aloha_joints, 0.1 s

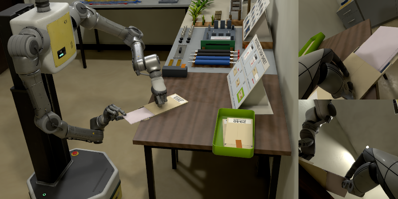R joints 1 3 -58 57 -126 -103 125, 411 -29 8, 94 -34 4, -4 2 100, 0, tips 17 42 133, 18 54 135, 7 49 68, -11 47 60. L joints 37 46 -63 113 42 -50 18, 559 98 8, 0 -1 -100, -57 82 -1, 5, tips 17 -35 120, 19 -66 121, 7 -47 79, -11 -44 70. Torso joints 711. Base. Camera 1071 -1498 1000, -29 82 -49, 95 29 -7
[0.647, 0.804, -1.104, 1.970, 0.737, -0.867, 0.313, 0.05, 0.017, -0.035, 0.120, 0.019, -0.066, 0.121, 0.007, -0.047, 0.079, -0.011, -0.044, 0.070, 0.024, 0.056, -1.016, 0.992, -2.207, -1.791, 2.185, 0.00, 0.017, 0.042, 0.133, 0.018, 0.054, 0.135, 0.007, 0.049, 0.068, -0.011, 0.047, 0.060, 0.711, 0.000, 0.000, 0.000]

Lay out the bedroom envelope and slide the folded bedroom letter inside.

[0.643, 0.801, -1.108, 1.963, 0.733, -0.865, 0.311, 0.12, 0.016, -0.030, 0.122, 0.018, -0.070, 0.123, 0.007, -0.047, 0.078, -0.011, -0.044, 0.070, 0.064, -0.005, -1.002, 0.913, -2.196, -1.790, 2.201, 0.00, 0.017, 0.073, 0.117, 0.024, 0.025, 0.117, 0.007, 0.049, 0.068, -0.011, 0.047, 0.060, 0.711, 0.000, 0.000, 0.000]
